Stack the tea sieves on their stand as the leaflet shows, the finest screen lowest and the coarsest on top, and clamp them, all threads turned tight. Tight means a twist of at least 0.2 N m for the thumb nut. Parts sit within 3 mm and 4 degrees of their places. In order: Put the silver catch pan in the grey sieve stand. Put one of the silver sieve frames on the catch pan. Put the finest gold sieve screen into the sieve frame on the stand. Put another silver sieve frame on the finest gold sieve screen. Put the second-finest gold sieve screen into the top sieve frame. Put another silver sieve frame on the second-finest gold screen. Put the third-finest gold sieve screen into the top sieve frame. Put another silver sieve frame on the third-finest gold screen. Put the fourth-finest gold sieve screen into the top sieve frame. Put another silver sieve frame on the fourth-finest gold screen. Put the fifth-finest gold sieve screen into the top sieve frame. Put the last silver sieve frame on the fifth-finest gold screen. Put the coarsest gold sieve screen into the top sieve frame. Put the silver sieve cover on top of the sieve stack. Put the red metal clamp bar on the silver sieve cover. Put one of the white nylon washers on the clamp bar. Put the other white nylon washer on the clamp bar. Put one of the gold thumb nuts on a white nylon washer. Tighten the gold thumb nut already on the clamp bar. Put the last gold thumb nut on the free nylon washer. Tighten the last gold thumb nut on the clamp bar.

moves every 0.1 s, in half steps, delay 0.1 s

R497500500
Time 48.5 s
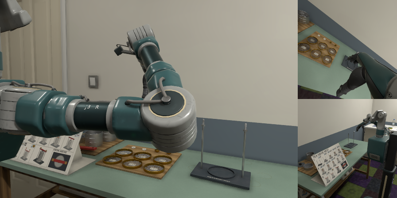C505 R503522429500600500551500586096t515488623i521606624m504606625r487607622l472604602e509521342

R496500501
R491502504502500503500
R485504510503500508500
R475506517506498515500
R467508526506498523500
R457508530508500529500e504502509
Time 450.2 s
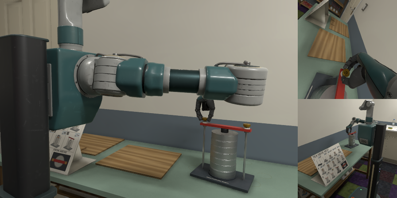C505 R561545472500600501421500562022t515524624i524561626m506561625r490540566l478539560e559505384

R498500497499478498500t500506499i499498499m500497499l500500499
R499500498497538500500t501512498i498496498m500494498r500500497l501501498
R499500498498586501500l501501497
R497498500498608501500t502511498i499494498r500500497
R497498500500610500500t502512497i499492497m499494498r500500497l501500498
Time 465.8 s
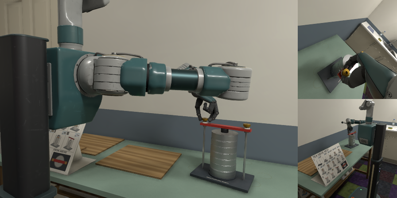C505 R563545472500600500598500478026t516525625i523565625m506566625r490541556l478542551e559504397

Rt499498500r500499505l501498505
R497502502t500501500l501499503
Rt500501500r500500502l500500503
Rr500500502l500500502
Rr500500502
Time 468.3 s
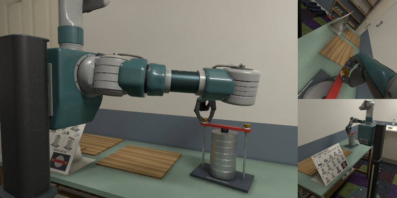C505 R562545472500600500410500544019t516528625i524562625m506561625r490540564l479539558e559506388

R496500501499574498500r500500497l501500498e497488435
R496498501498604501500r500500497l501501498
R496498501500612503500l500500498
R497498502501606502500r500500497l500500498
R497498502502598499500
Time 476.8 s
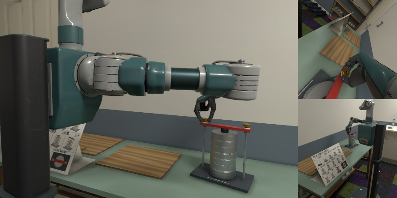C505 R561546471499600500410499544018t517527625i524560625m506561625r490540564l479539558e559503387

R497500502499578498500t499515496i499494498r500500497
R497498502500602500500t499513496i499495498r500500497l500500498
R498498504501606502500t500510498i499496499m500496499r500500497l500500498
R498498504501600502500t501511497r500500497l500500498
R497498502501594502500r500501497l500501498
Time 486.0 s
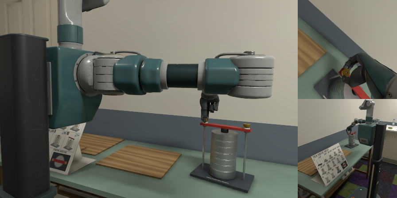C505 R562546472499600500547501589020t514528624i524562625m507563625r490540559l479539554e556500368

R501502502498606501500r500501498
R501502502498610501500i498493498l500501499
R501504502498614501500m499495498r499501499l500501499
R500504500498614501500
R500504500496590501500t501508498i500497499m500498499
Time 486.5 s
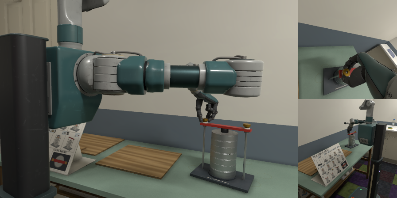C505 R562545472499600501599501510019t515528624i524561625m506563624r490541557l478541552e559501391

R499504498496548501500t500501500i501500500m501500500r501499500l500499501
R499502498t501499500i500502500m501501500
R498502497498504501500t501498500i500503500m500502500
Ri500503500m500503500
R497502500t500498500i500503500m500503500
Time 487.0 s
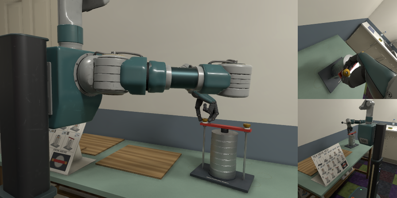C505 R563545472500600500598500479023t516525625i524563625m507564624r491541557l478540552e559502397

Rt499495499i500507500m500505500r500499502l501500502
Rt499496500m500504501r499501505l501499504
Rt500499500r499500505l500499503
R496500501500486500500t500501500r500499504
R496500501500454497500r500499503l500500502
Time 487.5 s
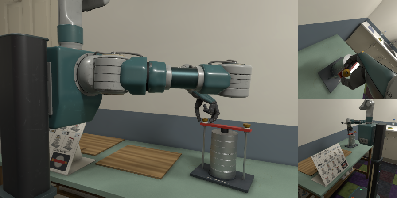C505 R563546472499600500598501479034t515521624i524570625m507570625r490540562l478539556e559502396

R496500498500424497500t500501500m500501500l501499502
R495500496502412499500r500500502l501500502
R494500499502410499500t500504500i500496500m500495500r500501502l500500502
R494500499502410499500t500505500i500495500e491494417
R496498501502424499500i499495500m500495500
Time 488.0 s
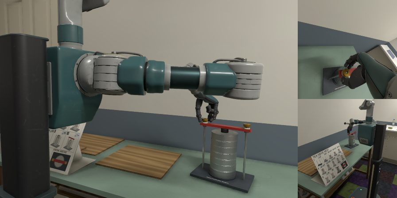C505 R562546472500600499588501547029t515524624i524568625m507568625r490540566l479539559e558502377

R497498500502454499500t500504500i499495500m500495500
R497500500502482499500t500499500i500495500m500495500
R497500500503494500500i500495500m500497500
R497502500501496502500i500495500m500500499
R497502500500496500500t500505499i500498499m499497498
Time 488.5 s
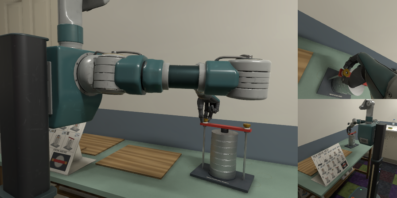C505 R562546472500600500571500571023t515525625i524562626m507563626r490540566l478539559e557501372

R496500498500494500500t501518495i499493497m499491496r500500498l501501499
R496500498500494500500t502527491i498489495m499487495r500500497l501501497
R497500500500506500500t502525492i498488496r500500497
R498500501500534500500t502523493r500500497l501500498
R500500500500558500500m500488495r500500497l500500498
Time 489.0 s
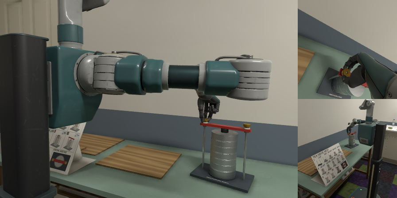C505 R562546472500600500572501570018t515528624i524560625m506562625r490541563l479540557e558502373

R499500498500568500500t503525492i497489496m500487495r500500497l500500498
R499502498498570501500t503529489i497487495m500486494r500500497l500500498e508496561
R499502498498570501500t504532487i497485494m499484492r500500497l500501498
R499502498498570501500t504533486m499483491l500501498
R499502498498570501500m499483492r500501498l500501498
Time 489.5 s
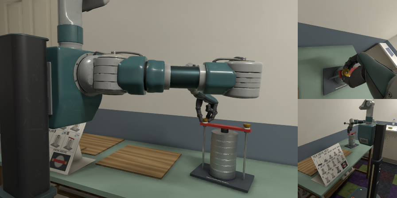C505 R562546472499600500598500522017t514528624i524559625m507562625r490540559l479540553e559501385

R499502498498560501500t505530488i496487494m499485493l500501498
R499502498497536500500t507533486i496485494m498483492
R499502498497514500500r499501499
R498502497500506500500
R498502497500504500500t505521494i498491497m500489496r500501500e502484499
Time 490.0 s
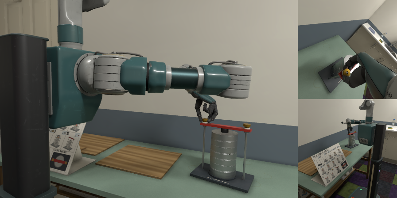C505 R563546472500600500598500480017t512529624i524559625m505562625r490542556l478542551e559503397

Rt501503499i499499499m501498499r501500500
R499502498500502500500t500499500i500501500m500501500
Rt500499500i500501500m500502500r500499500
Rt500499500i500502500m500502500
Rt500499500i500502500m500503500
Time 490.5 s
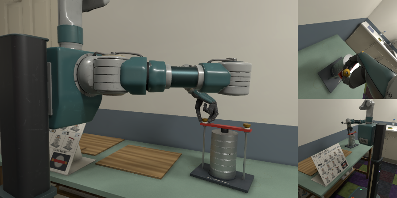C505 R563546472500600500598500478022t512525624i524561625m505563625r491542556l478542551e559501397

Rt501495500i500509500m500507500r500499502l500499502
Rt502495500r499501504l500499503
Rt502498500i499507500r500499506l501498506
Rm501502500r500499503
Rr500500502l500500503
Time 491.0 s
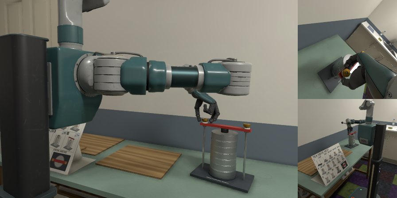C505 R563546472500600500598500478035t514521624i524570625m506570625r490541561l478540555e559501397

Rt501501500r500500502l500500502
hold
Rr500500502l500500502
Rr500500502
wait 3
R496500501
hold
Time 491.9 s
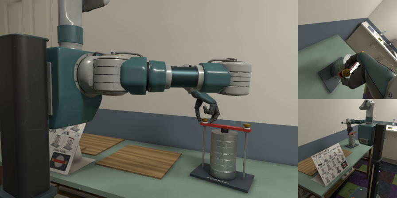C505 R563546472500600500598500478034t515522624i523571625m507571625r490540566l478540560e559501397

hold
hold
R497500500500464500500t500501500m500499500
R496500501502426499500t500506499i500498500m500497499r500500499l501500499
R496498498502412499500t500502500i501500500m500499500r499500500l501500500
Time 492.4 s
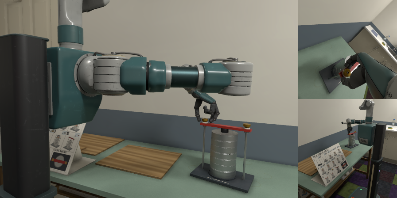C505 R563546473499600500600501503032t515524624i523571625m507570625r490540565l479540559e559501391

R494498499502410499500t500501500i500499500m500498500r500500501
R494498502502410499500t500503501i500496501m500496501r500500501e494496415
R494500499503416498500i500496500
R496500498503444498500t500501500i500495500m500495500
R499500498502474499500t500499500i500494500m500494500
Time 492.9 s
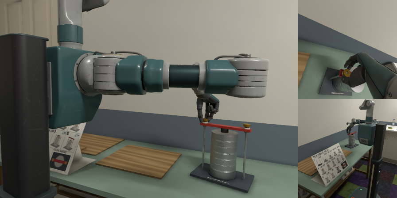C505 R562546472500600499573500568025t516526625i524566625m507565626r490540566l479540560e558501373

Rm500494500
R497500500500496500500i500494500m500500499
R496502498500496500500i500494500
R496502498500496500500i500494499
R497500500500494500500t500507499i499497499m500497500
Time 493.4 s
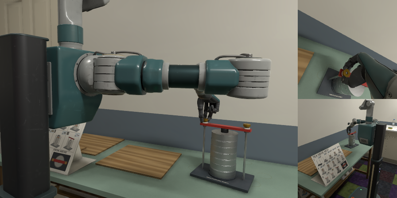C505 R562546473500600499569501572022t516525625i524559626m507564625r490540566l479540560e557501372

R497500500500500500500t501516496i498494497m499493498r500500498l500500498
R497500500500526500500t501519495i498492497m499492497r500500497
R499500498500552500500t501521494i498490496m499491496r500500497l500500497
R499500498500566500500t503523492i498489495m500488495r500500497
R500502497500570500500t506526491i498488495m500486494r500500497l501501498e508494558
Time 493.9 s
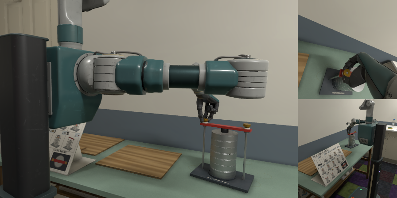C505 R562546473500600500587500549017t512528624i524557625m506564625r490540562l479540556e558501378

R502502499498570501500t508529489i497487495m499484493r500500497l501501498
R502500496498570501500t505530488i497487495m498482492r500500497l500501498
R502500493498570501500t505531487m499481491l500500498
R501502492498566501500t505532486i497488495m500479490r500501497l500500498
R498502491497546500500l500501498
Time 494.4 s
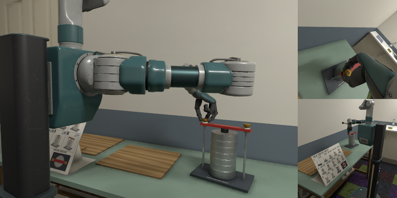C505 R562546474500600501600500495013t514530624i523553624m507564625r490540559l479541554e559501392

R498502491496522501500
R497502490497508502500t510533486i498491496r499501499l500501498e501492504
R497502490498506501500t508526491i499493497m495482492l500500499e501488502
Rt503509498i500498499m498494498r500500501l500499500e502492499
Rt500499500i499501500m500501500r501499501l500500501
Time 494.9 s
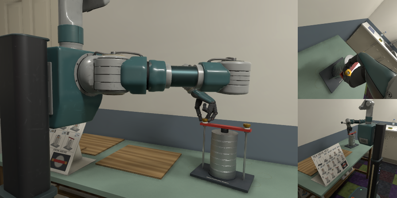C505 R563545474500600501598500479013t511530624i523551624m510564626r490541557l478541551e559500398

Rt500499500i500502500m501501500
Rt500499500i500502500m501501500
Rt501499500i499501500m500502500
R496502495t501497499i499504499m500505499r500500501l500499501
Rt502493500i500514500m498507500r499500503l501498503
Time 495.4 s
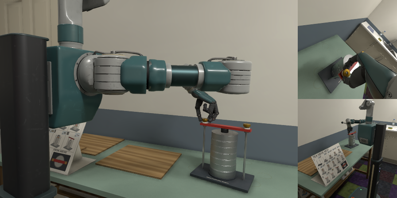C505 R563545472500600500597500478022t511526624i524558625m511567626r491541558l478542552e559500397

Rt503493500i500516500m497504500r499499504l500499502
Rt503498500i499512500m497501500r500498503l501498503
Rt502502500i499503500m497499500r500500505l501498503
Ri500498501
Rm499500500r500501503l500500502
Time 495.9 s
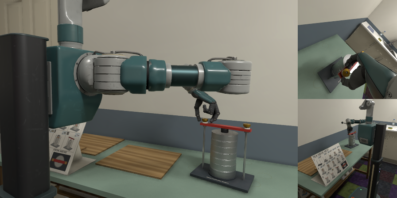C505 R563546472500600500598500478035t515522624i523573625m507571625r490540564l479538557e559500397

hold
Rl500500501
R497500500500494500500t500499500l500501502
R497500500500464500500t500501500m500499500
R496500501502430499500
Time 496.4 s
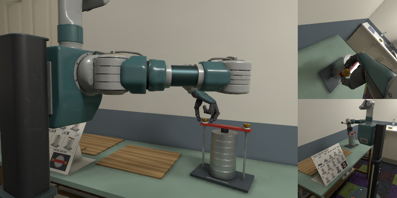C505 R563546473499600500599501489034t515522624i524571626m507571625r490540566l479539560e559500395

R496498498502414499500t500501500
R494498499502410499500t500502500i500496500m500497500
R496500501503410498500t500504500i500494500m500495500e494496418
R494500499503416498500i500494500m500495500
R496498498502446499500t500504500i500494500m500495500
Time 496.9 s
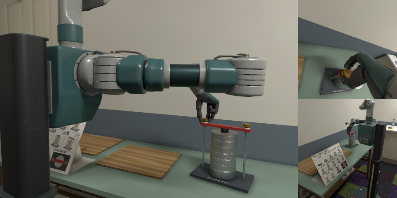C505 R562546473500600499583501556027t515525624i524567626m507567625r490540566l479539560e558500378

R497498500502476499500t500498500i500494500m500495500
R498500501502492499500i500494500m500495500
R497502500500494500500i500493500m500494500
Ri500493499m500500499
R496500498501496502500t500506499i499496498m499496498l500500499
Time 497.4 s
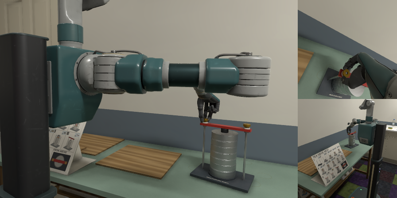C505 R562546473500600499570500572021t515524624i524557626m507561626r490540566l479539560e557500372

R496500498501496502500t502520495i498491496m499490496r500501498l500500498
R496500498500500500500t503531489i497485493m499485493r500500497l501500497
R497500500500524500500t503533487i496482492m499483491r500500497
R499502498500552500500t502528490i496484493m499484492r500500497l501501497
R499502498498568501500t503529489m499483492r500500497
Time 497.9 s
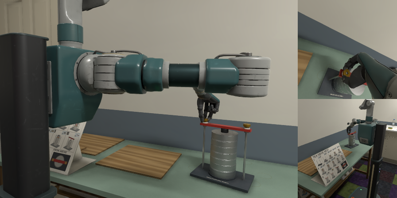C505 R562546473500600500580500560016t512527624i523556625m506561625r490540562l479540556e558500375

R500502497498570501500t507533487i498483493m500481491r500500497l500500498e510496560
R501502494498570501500t510533487i498485493m500480490r500500497l500500498
R499502496498570501500t513533487i497488495m498479490l500500498
R499502496498572501500t514533487m494478489r499501498l500501498
R499502496497566500500e501498562
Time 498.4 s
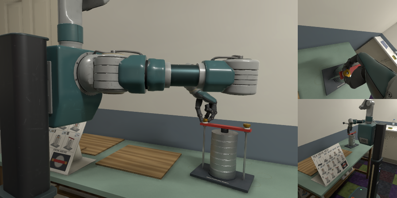C505 R562546473499600501600501501013t506529623i526552624m506562626r490540558l479540553e559500391

R499502496497544500500t518532487i495488494r500501498l500501498
R499502496498522501500
R499502496498510501500t520532487r500501499
R499502496498506501500t515524493i496490496m502483492
Rt506509499i498497499m501494498
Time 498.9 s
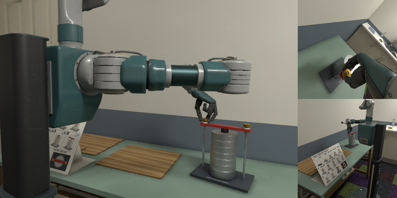C505 R563545473500600500598500480013t506529623i525552624m503562626r490542556l478541551e559500397

Rt500500499i500501500m500501500r500499500
Rt500499500i500501500m499501500
Rt501499500i500502500m499502500
Rt502498500i500503500m499502500l500500501
Rt503496500i500508500m500505500r500500502
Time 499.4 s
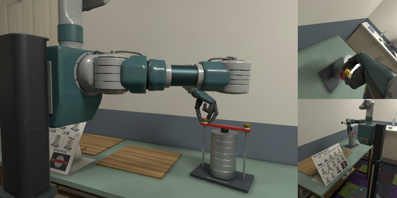C505 R563545473500600500598500479018t504526623i526554625m502564626r490541556l478541551e559500397

Rt507492501i500516500m502508500r500501504l500499503
Rt508493501i500518499m503506499r500499505
Rt506498501i498510500m503503499r500499503l501498505
Rt503502501i498502501r500498503
Rt502503501m501500500r500500502l500500503
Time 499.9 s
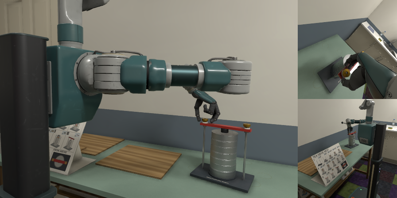C505 R563546472499600500598500478038t513519624i525573624m505572625r490540561l479539556e559500397

Rr500500502l500500502
Rt501501500r500500502l500500502
Rr500500502
R497500500500494500500t500502500r500501502
R496500501502464499500t500501500i500499500m500499500
R494498499502432499500
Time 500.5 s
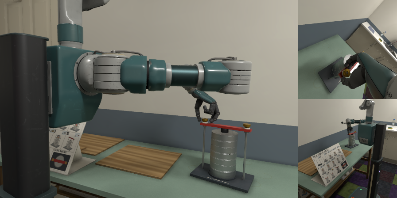C505 R563546473499600500599501483034t515523625i524572625m506572625r490540565l478539559e559500395

R495498496502414499500
R494498499502410499500t500503500i500497500m500498500
R496500501500410497500t500505500i500495500m500495500
R496500501503416498500t500505500i500495500
R496500498503446498500t500505500i500495500m500495500e493496450
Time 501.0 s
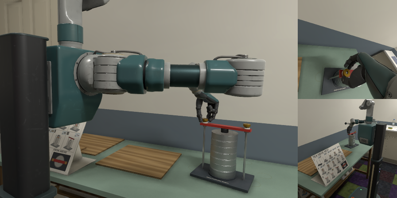C505 R562546473500600499583501556026t515526625i524567625m506568625r490540566l478539559e558500375

R498498497502476499500t500500499i500495500m500495500
R498500501500492500500t499499499i500495500m500495500
R500502500501496502500i500495500m501500500
R499500498501496502500t499500500i500495500m500501500
R498500497500494500500t499500500
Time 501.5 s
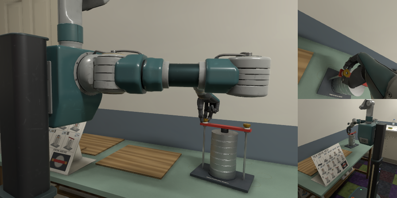C505 R562546473500600499570500571021t516525624i524560626m506563625r490540566l478539559e557500372

R497500500t500515496i498493497m499492497r500500499l500500499
R497502500500500500500t502528491i497487494m499486494r500500497l501500497
R497502500500524500500t501520494i498490496m500491496
R499500498500552500500t501522493i498489496m500491496r500500497l501501497
R499500498500568500500t502525491i497488495m500488495r499500497
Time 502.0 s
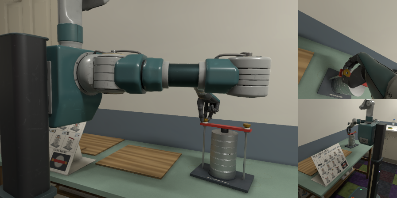C505 R562546473500600500577501564017t515528624i524558625m506561625r491540563l479539557e558500375

R500502497498570501500t504527490i497487495m499486494l500500498
R502502496498570501500t506529489i497487495m499484493r500500497l500500498
R502502496498570501500t509533486i497487494m499482491l500500498
R501502494497570500500t511536484i497487494m499479490r500501497l500501498e503490565
R500502493496566501500t514538483i497487494m499478489l500501498
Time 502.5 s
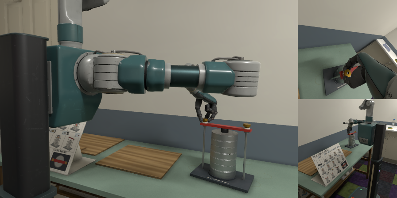C505 R562546474499600501600501508015t507529623i523554624m507564625r490540559l479540553e559500392

R500502490497546500500t517537483m499476488r500501498
R500502490498522501500t519538482m497476487r500501499l500501499
R499502488498510501500t522538482i499490495
R498502491498508501500
Rt522537482i498489494m502477488r499501499
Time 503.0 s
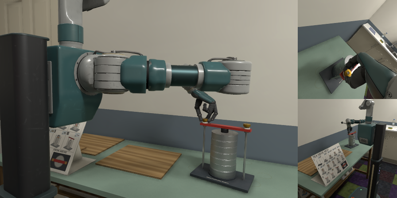C505 R562545473500600501598500480013t506530622i524553623m504563625r490542557l478542551e559500397

hold
hold
R501502494498516501500t522537482i495487494m504478489
R501502494498530501500
R499502496498536501500
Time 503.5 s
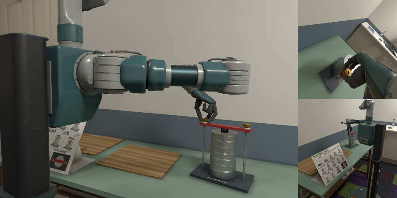C505 R562545473500600501596500473012t509531623i523554624m499562625r489542556l478542551e559500400

R497502492497534502500t500533484i498484493m506478490
R488500497498520501500t493518491r500501500
Rt492513493i500482492m502484492
R482498503t493513493i501481492m497484492
R482498503500498503500t493514492m498483491
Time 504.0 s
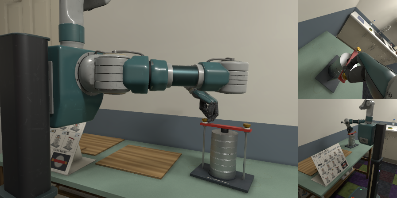C505 R565546472501600500589499454000t528554615i519552624m507554623r490543556l478542551e558500402

Rt491515492i497480491m499481490
Rt490517491i496479491
R496500501500500500500t489514493i496481492m498482491r500501498l500501499 B500500500
Rt488507496i496485495m498485493l500501498
Rt488500499i498490497m499490496r500501498
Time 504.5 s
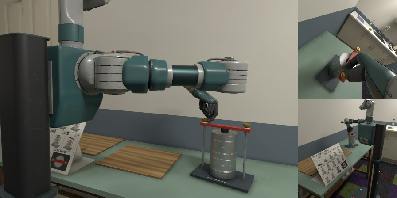C505 R565545471501600500588499453000t530553617i521551625m506552624r490544555l478543550e558499402

Rt489493502i501494498m500494498r500501498l500501498
Rt490487504i504498500m500498500
Rt489491503i502497499m500497498r500499501l501499502
R482504506500496503500t490506498i499489496m499490494r500498504l501497504
R472506509500492503500t492520490i496482491m499483489
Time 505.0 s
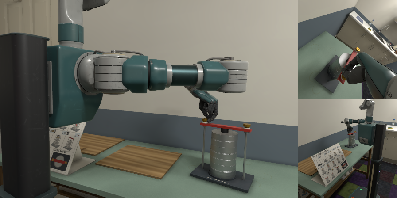C505 R565545471501600500588499453000t529547618i521551626m506553626r490544554l478543549e558499402

R470506510t493524487i496479489m498480487r500500501l501499501
R474506509501494504500l500501500
Rt490523487i492481491l500501499
Rt489523488i493480490r500501499
Rm497479488
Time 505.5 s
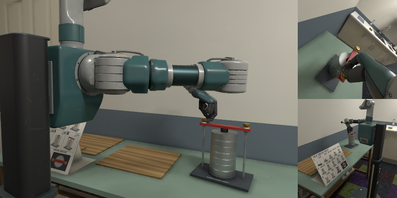C505 R564545472501600500589500454000t533550617i525550626m507553625r490543557l478542552e558499402

Ri493479489
Ri494478489
Rt489521487
R479504506t489519488i493479490r499500499l500500499
R481504504t488512493i495484493m498483491r499501498l500501498
